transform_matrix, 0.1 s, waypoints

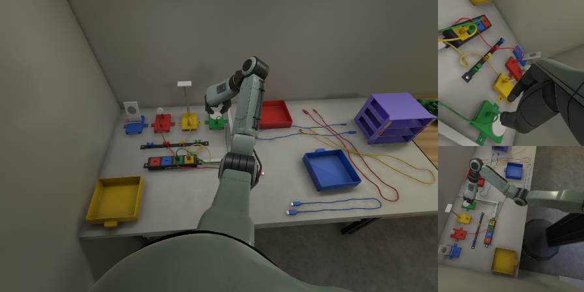R 741 -210 125, 33 -8 -94, 23 97 0, 12, tips 20 35 148, 21 78 150, 8 53 89, -13 49 80. Base. Head -17 51. Camera 103 -22 720, 59 -18 -78, -29 -96 0
matrix: -0.915 0.230 0.331 0.741 0.217 0.973 -0.077 -0.210 -0.340 0.001 -0.941 0.125; gripper: 0.012; thumb: 0.020 0.035 0.148; index: 0.021 0.078 0.150; middle: 0.008 0.053 0.089; ring: -0.013 0.049 0.080
base: 0.000 0.000 0.000
head: -0.298 0.899

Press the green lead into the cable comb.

matrix: -0.914 0.234 0.331 0.741 0.221 0.972 -0.077 -0.209 -0.339 0.003 -0.941 0.123; thumb: 0.020 0.034 0.148; middle: 0.008 0.053 0.090; ring: -0.013 0.048 0.079
head: -0.295 0.898
